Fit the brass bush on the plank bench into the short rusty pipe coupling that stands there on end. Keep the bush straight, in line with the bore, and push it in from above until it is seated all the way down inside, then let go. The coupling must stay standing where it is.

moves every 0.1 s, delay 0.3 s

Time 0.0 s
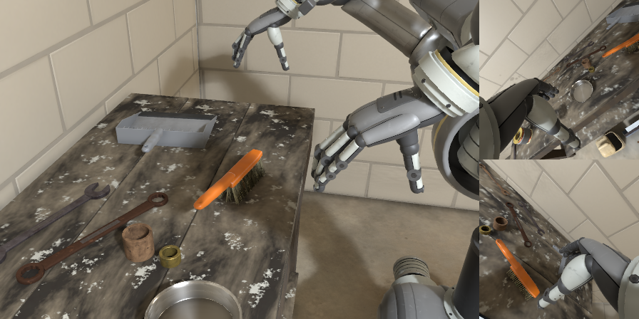C530 R510575471500600500402500521080t513490603i518589604m503590605r489590602l476588586e559549540 L534567352500600500598500479081t513510603i518411604m503411605r489410602l476412586e597584318

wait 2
Li501500500r500509501l500502501
Lm501500500r500536496l502520506
Li502500500m502500500r502554473l505545497
L500500500r502544457l506551473
Lr502520462l504532460
Ll501510469
Ll500500488
Li500501501r500499496l500500496
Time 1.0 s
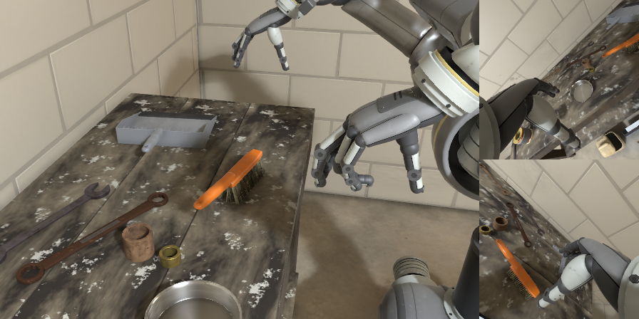C530 R510575471500600500402500521080t513490603i518589604m503590605r489590602l476588586e559549540 L534567352500600500598500479081t513510603i520411604m505411605r491464578l481458582e597584318

L496504504500498500500t500497501i500503501m500501500
L489509510500496500500t500490503i500507502m500505501r500500497l501500498e492503500
L481515516500494500500t500497501i500501500m500503500r500500499e486502501
L475519521500491500500t500488503i500504501m500507501r500500499l500499499e483500501
L472522524500490500500t500474502i500510501m500513500r500500498l500500498
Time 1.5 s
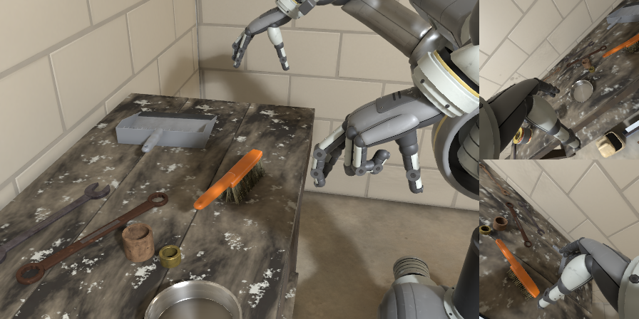C530 R510575471500600500402500521080t513490603i518589604m503590605r489590602l476588586e559549540 L534567353500600500598500479081t513511603i520411605m505411605r491467557l482468551e597584318

L470523526500490500500t500501499i500497498m500501499r500499500l500500501
L469525527500490500500t500508498i500494498m500498499r500500501l500500501
L468526528500490501500i501491497m500496499
L468525528500490501500t500504499i501495498m500501500
L468525527500490500500t500500499i501496498
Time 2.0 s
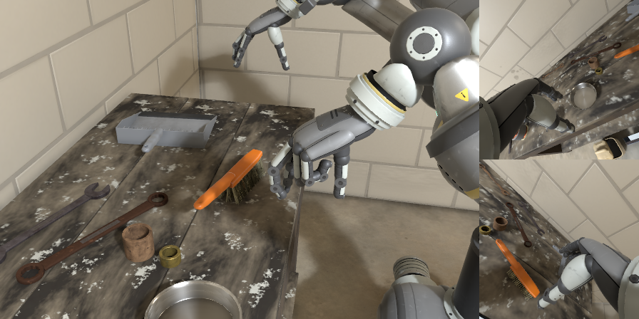C530 R510575471500600500402500521080t513490603i518589604m503590605r489590602l476588586e559549540 L520578365500600500600500496053t513490607i519426608m505422606r492467554l482467549e587583319

L468525527500490500500t500497499i500496498m500503500
L468525528500489500500t500489501i500498499m500506500r500500499l500500499e464491514
L469525528500489500500t501473500i499508501m500515499r500500498l501500498e465489517
L469524527500490501500t500499500i500495498m500502500r500499500l501500500e465491520
L469526527500490501500t500506499i501495497m500499500r500500501l500500501e465493522
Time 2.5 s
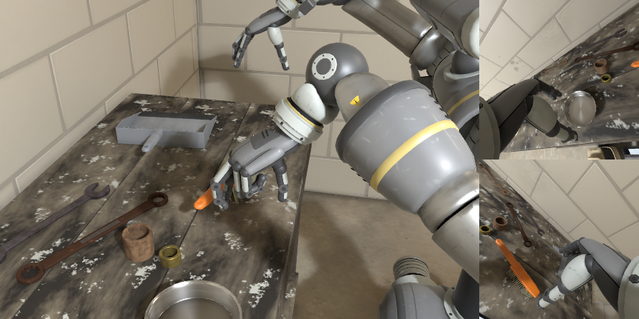C530 R510575471500600500402500521080t513490603i518589604m503590605r489590602l476588586e559549540 L502592380500600500599500515068t513501604i520421607m505420605r492467555l482467550e569579324

L469527527500490500500t499509499i501499497m500498500l500500501e465493525
L469528527500490500500t500503499m500501500e466495527
L470529526500490501500t500501499i500501499m500501500e468494529
L472531524500490501500t500498500i500497500m500502500
L473532523500490500500i500501500e473498531
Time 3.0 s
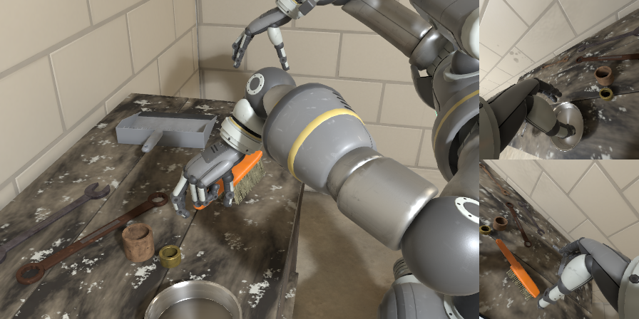C530 R510575471500600500402500521080t513490603i518589604m503590605r489590602l476588586e559549540 L485606395500600500594500534058t513494605i520423606m505426605r492466555l482467550e549574336

L478533519500490500500t500498500i500501500m500500501e476499530
L484531514500490501500t501488499i500507500m500505499r500500499l500500499
L489528509500491501500t500499500i500501500m500501500r500499500l501500500
L494522506500493500500t500499500i500501500m500501500l500500501
L498514503501496500500t499506501i500501500m500498501r500500501l500500501e495499509
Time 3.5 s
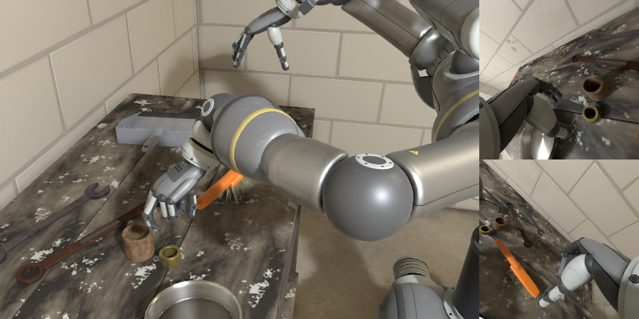C530 R510575471500600500402500521080t513490603i518589604m503590605r489590602l476588586e559549540 L470624408500600500585500552054t513493604i520425605m505428605r492467555l482467550e533572353

L499507500500498500500m500499500e499494504
Le500496502
L500501500500500500500
hold
hold
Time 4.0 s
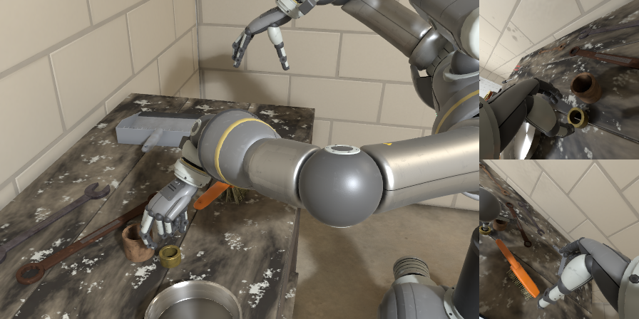C530 R510575471500600500402500521080t513490603i518589604m503590605r489590602l476588586e559549540 L466634411500600500579500561050t513491605i520428605m505429605r492466556l482467550e528574360

L500500500t500502499
L500505500t500499499
L499512501t500496500i500503500m500503500r500500499l500500499
L499517501t500499500i500501500m500501500
L499519501t500495500i500502500m500502500
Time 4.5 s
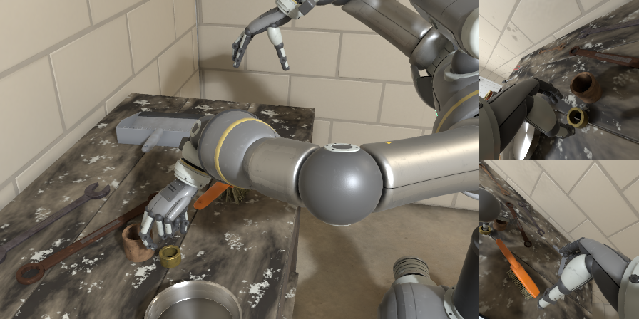C530 R510575471500600500402500521080t513490603i518589604m503590605r489590602l476588586e559549540 L466635411500600500579500561052t512494605i520429605m505429605r492466556l482467550e528574360

L499517500t500499500i500500499m500499500
L500512500i500502500m500502500
L501508500t500497500i500505500m500505500l500500501
L500505500t501500500
Lt500501500i500505500m500505500
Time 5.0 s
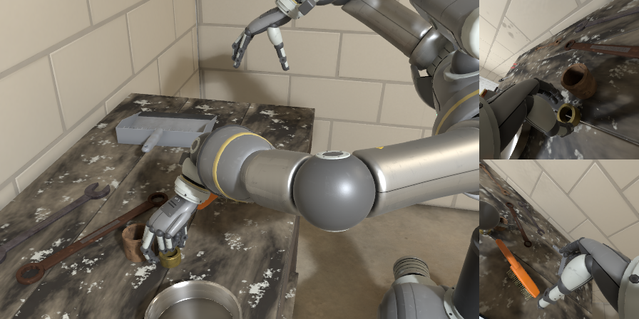C530 R510575471500600500402500521080t513490603i518589604m503590605r489590602l476588586e559549540 L466643411500600500579500561046t512490604i520431605m505431605r492466555l482467550e527577362

L500501500t500501500i500505500m500505500
Li500505500m500505500
Li500505500m500505500
Li500505500m500505500
Li500502500m500505500
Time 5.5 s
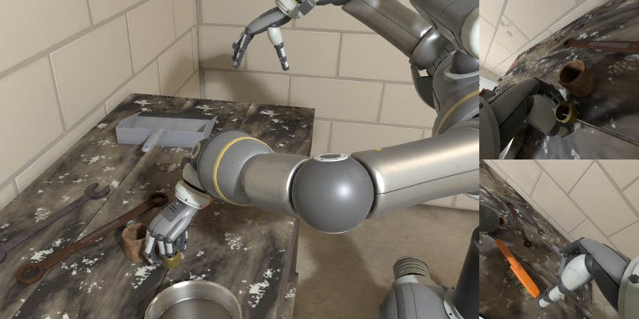C530 R510575471500600500402500521080t513490603i518589604m503590605r489590602l476588586e559549540 L466645411500600500579500561039t513490605i520439605m505438605r492466555l482467550e527578362

Lt500494500m500501500
Lt501484498i499504499m500504498r500500499l501500498
L500499500t502476496i499509498m500508497r500500497
L500495500t502476495i499511497m500510496
L500489500t501476494i499513496m499513495l501500498
L500482500500503500500i498514496r500500498l501500498
L500476500500506500500r500500498
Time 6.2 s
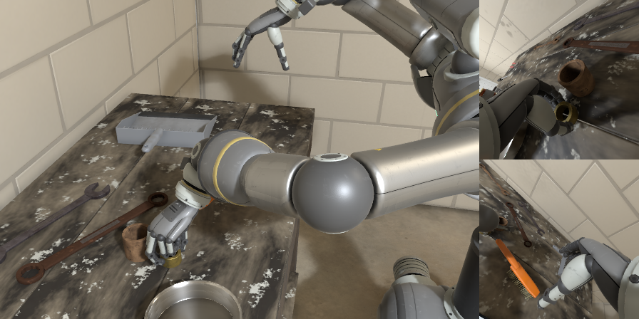C530 R510575471500600500402500521080t513490603i518589604m503590605r489590602l476588586e559549540 L466645411500600500579500561033t513488604i520442605m505442605r492466554l482467549e527578362

L499469500501511500500t502476495r500500498l500500498
L497467501500515500500
L485475506500517500500i499512497r500500498l500500498e502494498
L472486511500517500500e495501507
L468497512500517500500
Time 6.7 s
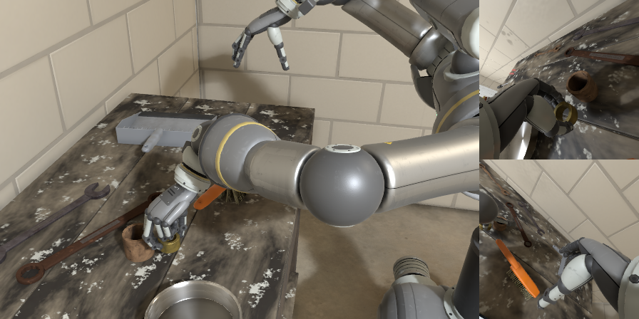C530 R510575471500600500402500521080t513490603i518589604m503590605r489590602l476588586e559549540 L466634411500600500585500553032t512488604i520443605m504443605r492466551l483467546e530573359

L473502511500517500500
L482505507500514500500r500499499l500499499
L490507505501511501500
L495507502501506501500
L498504500500502500500
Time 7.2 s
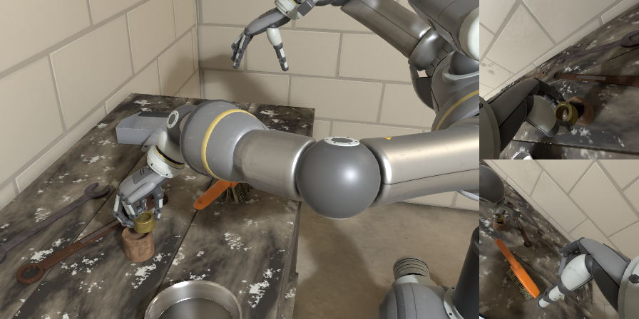C530 R510575471500600500402500521080t513490603i518589604m503590605r489590602l476588586e559549540 L454628416500600500596500527032t513488604i521443605m504443605r492467549l482467545e528572362

Lr499499499l500499499
hold
hold
hold
L500501500
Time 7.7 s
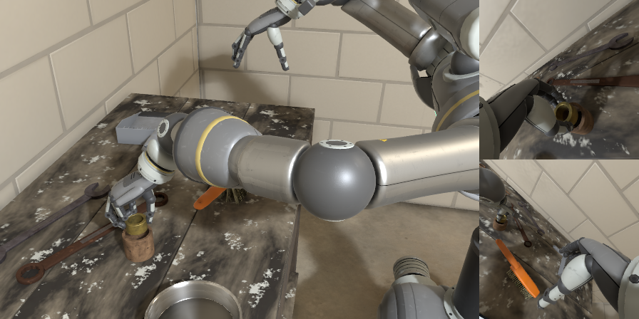C530 R510575471500600500402500521080t513490603i518589604m503590605r489590602l476588586e559549540 L450631418500600500599500513032t513488604i521443605m504443605r492466548l482466543e527573362

L499502500
L499503500
L499504501
L500505500
L500505500
L500505500
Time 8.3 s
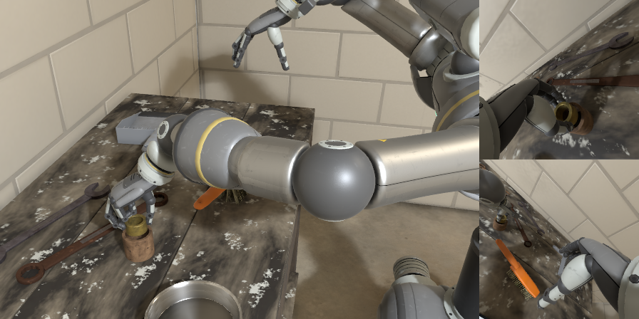C530 R510575471500600500402500521080t513490603i518589604m503590605r489590602l476588586e559549540 L450632418500600500599500513032t513488604i521443605m504443605r491465547l482465543e527574363

L500505500
L501505500
L501504500
L500503500
L500504500
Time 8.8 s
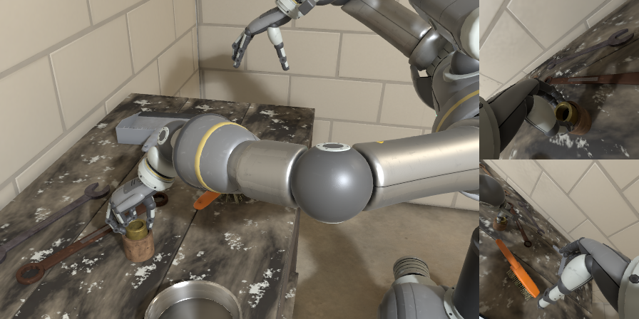C530 R510575471500600500402500521080t513490603i518589604m503590605r489590602l476588586e559549540 L450634418500600500599500513032t513488604i521443605m504443605r491465547l482465543e527575363

L500505500
L500500500
hold
hold
hold
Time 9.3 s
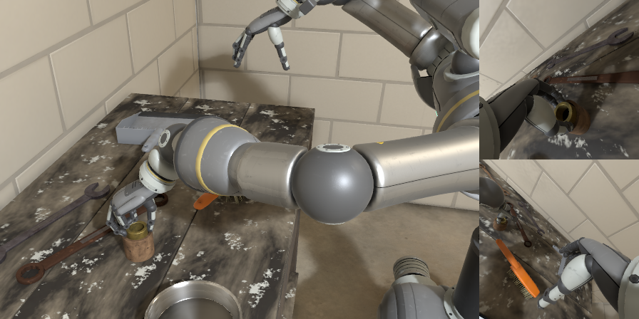C530 R510575471500600500402500521080t513490603i518589604m503590605r489590602l476588586e559549540 L450635418499600501599501513032t512488604i520443605m504443605r491465547l482465543e527575363

hold
Lt502475494i497512496m501511496r500499500
Lt501486498i498507498m501506498
L500500500499500500500t500499500i500501500m500501500r500501500
L500499500t500501500i501500500m499500500r500501500
L501498500i501499500m499499500
L503498500t500499500i500499500m499499500
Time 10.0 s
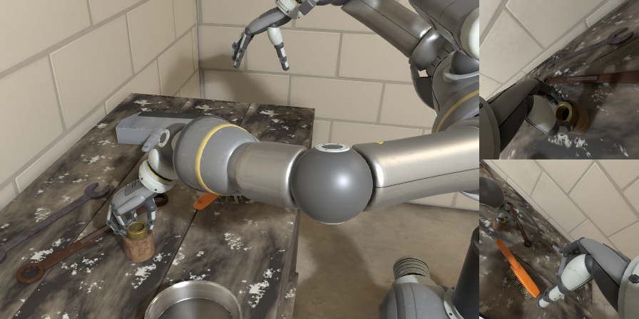C530 R510575471500600500402500521080t513490603i518589604m503590605r489590602l476588586e559549540 L450635418500600501599500513033t512488605i520443605m505443605r491464547l482465543e527575363

L506497501t500500499i500498500m500499500
L509497501t500502500i500492500m500493500r500501502l500500502
R500500500 L511498501t500505500i500489500m501490500r500501505l500501503
L513500502t500507501i499488500m501488500l500502505
L514500503t500509500i499489500m501488500l500501503
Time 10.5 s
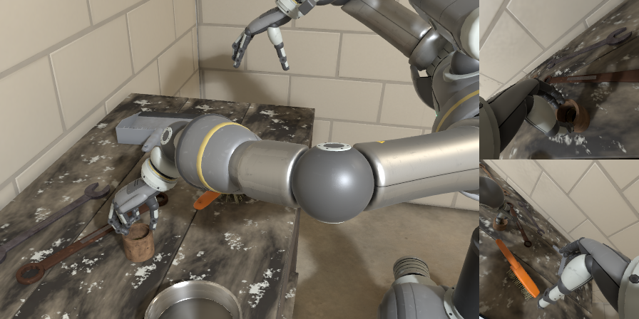C530 R510575471500600500402500521080t513490603i518589604m503590605r489590602l476588586e559549540 L451634418500600500599500513036t512490604i520442605m504441605r491465547l482465543e527574363

L513501502t500510500i500489500m500488500r500500502l500500502
L511503502t500510500i500489500m500489500r500500502l501500501
L508506502t500510499i500489500m500489500l501500501
L505508501i500490499m500490500r500500502l500500501
L503509500l500500501
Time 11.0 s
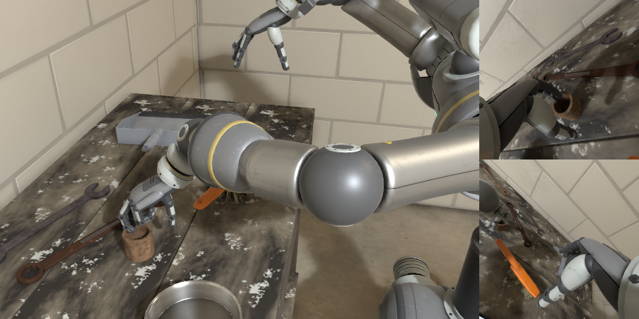C530 R510575471500600500402500521080t513490603i518589604m503590605r489590602l476588586e559549540 L458634419500600500599500513063t512500605i520425606m505424606r492466552l481467548e529573360

L501509500l500500501
L500510500
L500510500
L500508500
L500507500
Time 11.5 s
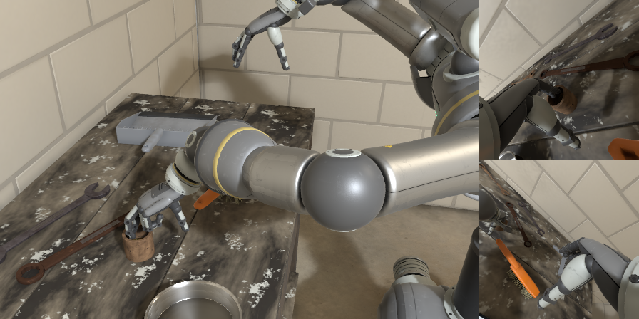C530 R510575471500600500402500521080t513490603i518589604m503590605r489590602l476588586e559549540 L461638419500600500599500513081t512510603i520413605m505411606r492467555l482467549e529575359

L500506501
L500505501
L500503500
Lm500499499
Li500498499
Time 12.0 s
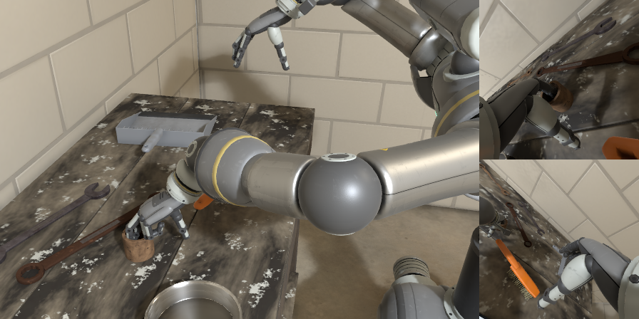C530 R510575471500600500402500521080t513490603i518589604m503590605r489590602l476588586e559549540 L461643419500600500599500513081t512510603i520413605m505411606r492466555l482467549e528576360

Li500497499
hold
Lm499498500
hold
hold
L500495500i501500500
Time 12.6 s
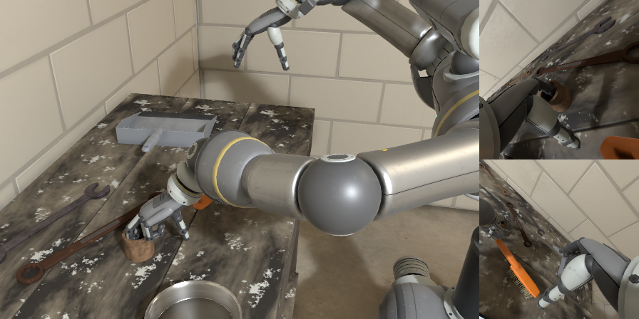C530 R510575471500600500402500521080t513490603i518589604m503590605r489590602l476588586e559549540 L461643419499600500599501513081t512510603i519412605m506411605r492466555l482467549e528577360

L500489500
L500482500i500501500m500501500e502495498
L500476500e502493498
L500469500500499499500e503488498
L502463501e504485498
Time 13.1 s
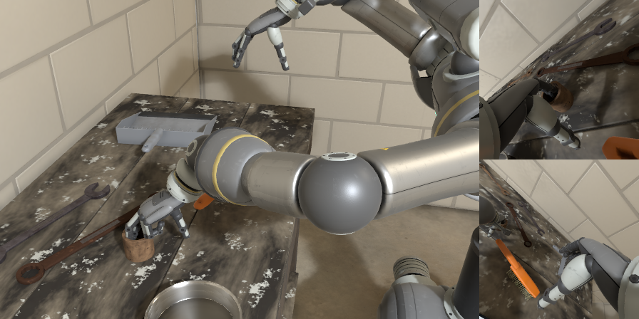C530 R510575471500600500402500521080t513490603i518589604m503590605r489590602l476588586e559549540 L461642419500600500599500513081t512510603i520410604m505409605r492466555l482467549e529576359

L507461501e506484496
L512462501e507484495
L514468502e507487494
L514476502
L511483502
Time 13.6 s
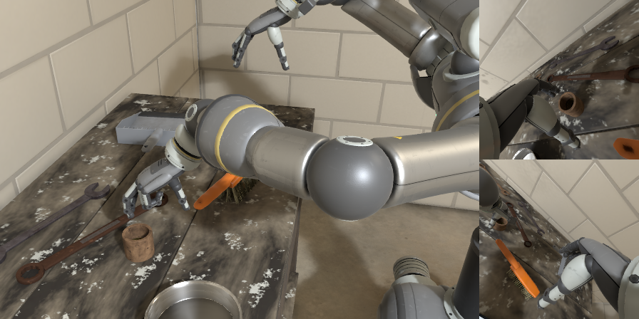C530 R510575471500600500402500521080t513490603i518589604m503590605r489590602l476588586e559549540 L462623420500600500599500514081t512510603i520411604m505410605r492466555l482467549e531569358

L509487501
L505493501
hold
hold
hold
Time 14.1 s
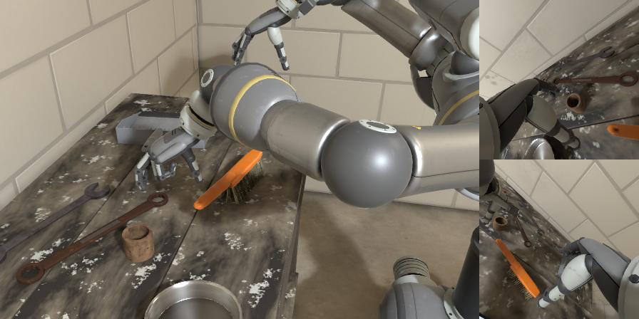C530 R510575471500600500402500521080t513490603i518589604m503590605r489590602l476588586e559549540 L469611421500600500599500514081t512510603i520411604m505411605r492466555l482467549e534564355

hold
hold
hold
hold
hold
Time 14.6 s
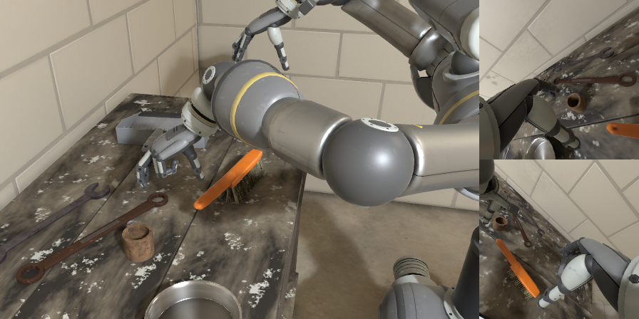C530 R510575471500600500402500521080t513490603i518589604m503590605r489590602l476588586e559549540 L469610421500600500599500514081t512510603i520411604m505411605r492466555l482467549e534563355

hold
hold
hold
hold
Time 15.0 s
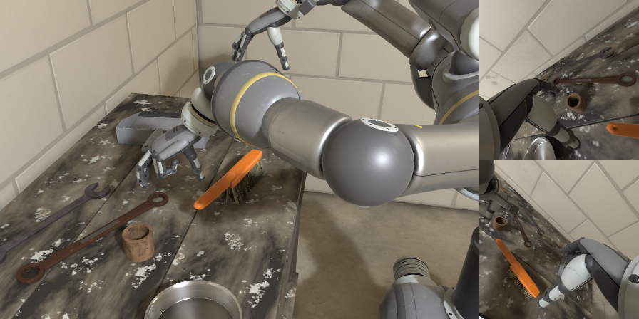C530 R510575471500600500402500521080t513490603i518589604m503590605r489590602l476588586e559549540 L469610421501600500599500514081t512510603i520411604m505411605r492466555l482467549e534563355

hold
hold
hold
hold
hold
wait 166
done
